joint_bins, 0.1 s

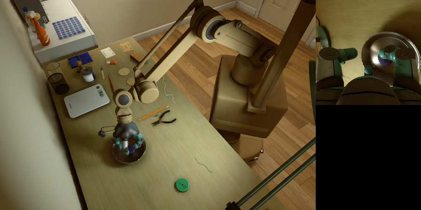R joints -40 56 130 35 77 108, 497 549 831, -19 57 -80, 25 -76 -60, 53, tips 0 -37 112, 32 18 112, -32 19 112. Torso joints 22. Camera 236 893 1608, 20 -60 -77, -96 -27 -4

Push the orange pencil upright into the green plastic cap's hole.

129 123 125 127 129 113 89 128 131 127 126 126 127 130 126 127 128
